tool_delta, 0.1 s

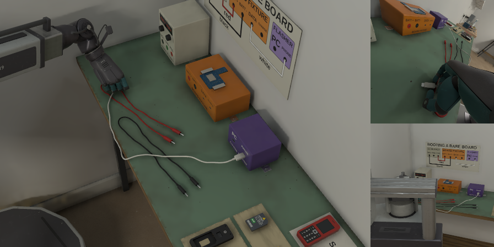R -232 1143 1178, 12 98 18, 63 6 -77, 9, tips 17 28 104, 18 67 105, 6 36 87, -9 31 78, -18 32 70. Camera 1994, -1 75 66, 100 1 0

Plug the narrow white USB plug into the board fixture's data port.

R502502501503499484498t500502500i500498499m500501500r499500499l500500501
